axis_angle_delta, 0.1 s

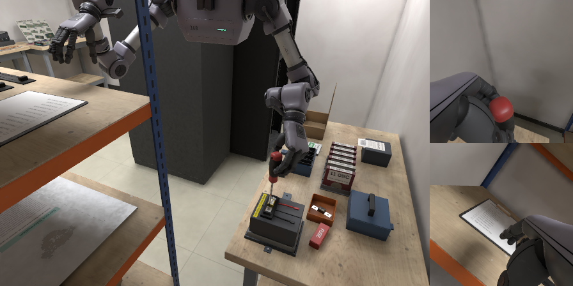R 536 -223 543, 26 -1 -97, 97 5 26, 96, tips 15 -12 123, 26 105 124, 5 106 125, -16 106 122, -40 102 103. L 485 392 286, 28 -35 -89, -77 -64 1, 25, tips 14 -26 124, 22 -66 125, 5 -66 125, -12 -43 56, -28 -41 51. Base. Camera 1144 476 755, -79 -33 -52, -39 92 0

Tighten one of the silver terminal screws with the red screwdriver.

right position: 0.0 -0.1 0.0; rotation: -0.78 -0.62 -0.12 0.1
left position: 0.1 -0.2 0.2; rotation: 0.00 -0.02 1.00 30.0; gripper: 1.0; thumb: 0.4 -3.7 -1.5; index: -0.2 2.0 -0.7; middle: 0.0 1.6 -0.7; ring: 0.0 0.0 0.0; little: 0.0 0.0 0.0
base: 0.0 0.0 0.0
